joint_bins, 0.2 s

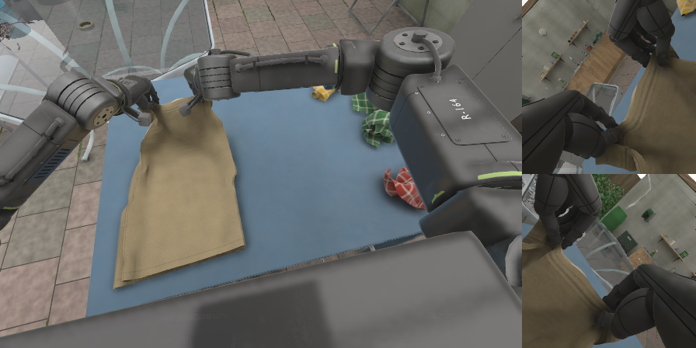R joints 86 20 -97 95 33 -59 69, 600 41 924, 29 3 -96, 87 40 28, 1, tips 14 30 104, 19 44 106, 3 43 107, -11 39 102, -23 40 92. L joints 49 45 -50 110 33 -64 31, 590 163 923, 29 2 -96, -89 37 -27, 0, tips 17 -42 101, 19 -53 108, 3 -38 103, -10 -39 102, -24 -40 92. Torso joints 676. Base. Head -12 60. Camera 119 -13 1329, 48 -10 -87, -21 -98 0

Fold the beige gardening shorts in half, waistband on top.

128 132 128 143 114 119 137 0 128 128 128 128 128 128 128 128 128 128 128 128 128 128 128 123 134 130 143 120 126 135 0 128 128 128 128 128 128 128 128 128 128 128 128 128 128 128 128 128 128 128 128 128
